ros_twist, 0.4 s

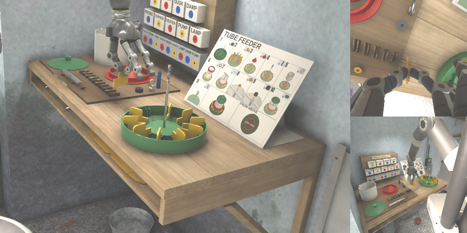R 540 243 961, 10 -7 -99, 80 -59 12, 0, tips 0 -12 175, 30 104 172, 0 11 178, -30 104 172. Camera 703 -1223 1433, 2 92 -40, 100 2 10

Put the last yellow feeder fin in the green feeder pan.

twist: {linear: {x: 0.117, y: -0.182, z: 0.019}, angular: {x: 0.03, y: 0.07, z: 1.43}}
gripper: {position: 0.000}
thumb: {thumb_x: 0.000, thumb_y: 0.000, thumb_z: 0.000}
index: {index_x: 0.000, index_y: -0.005, index_z: 0.003}
middle: {middle_x: 0.000, middle_y: 0.000, middle_z: 0.000}
ring: {ring_x: 0.000, ring_y: -0.005, ring_z: 0.003}
